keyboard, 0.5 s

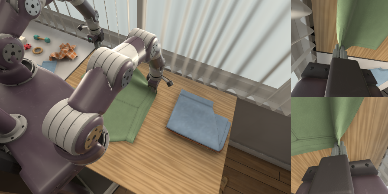R 92 804 586, 3 100 5, 42 -6 90, 6. L -260 752 855, 0 100 0, -42 0 -91, 6. Base. Camera 847, 4 83 55, 100 -5 0

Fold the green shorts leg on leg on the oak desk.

R> a6 r23 s12 i3 l1 L> a18 r53 s42 x1
